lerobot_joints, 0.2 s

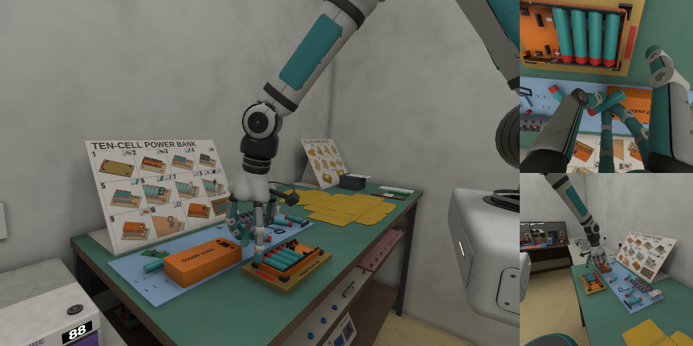R joints -11 23 120 -8 28 -16, 541 76 76, 17 -4 -99, 82 56 12, 15, tips 0 -16 147, 89 -29 145, 9 13 147, -8 12 146, -91 -30 145. Torso joints 647. Base. Camera 221 526 305, 53 -83 -16, -84 -54 3
{"j1.pos": -10.9, "j2.pos": 22.7, "j3.pos": 120.3, "j4.pos": -8.1, "j5.pos": 28.2, "j6.pos": -15.8, "grip.pos": 10, "thumb_x.pos": 0.0, "thumb_y.pos": -16.0, "thumb_z.pos": 147.2, "index_x.pos": 89.5, "index_y.pos": -29.4, "index_z.pos": 144.9, "middle_x.pos": 9.1, "middle_y.pos": 13.1, "middle_z.pos": 146.9, "ring_x.pos": -8.3, "ring_y.pos": 12.2, "ring_z.pos": 146.1, "little_x.pos": -91.0, "little_y.pos": -29.6, "little_z.pos": 144.6, "t1.pos": 646.8, "forward.pos": 0.0, "left.pos": 0.0, "turn_left.pos": 0.0}

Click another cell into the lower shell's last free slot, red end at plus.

{"j1.pos": -7.4, "j2.pos": 18.7, "j3.pos": 127.0, "j4.pos": -3.3, "j5.pos": 24.0, "j6.pos": -40.5, "grip.pos": 0, "thumb_x.pos": 0.0, "thumb_y.pos": -6.7, "thumb_z.pos": 142.6, "index_x.pos": 90.2, "index_y.pos": -29.3, "index_z.pos": 145.2, "middle_x.pos": 6.5, "middle_y.pos": 4.7, "middle_z.pos": 143.0, "ring_x.pos": -6.7, "ring_y.pos": 4.7, "ring_z.pos": 142.7, "little_x.pos": -90.7, "little_y.pos": -29.5, "little_z.pos": 144.7, "t1.pos": 646.8, "forward.pos": 0.0, "left.pos": 0.0, "turn_left.pos": 0.0}
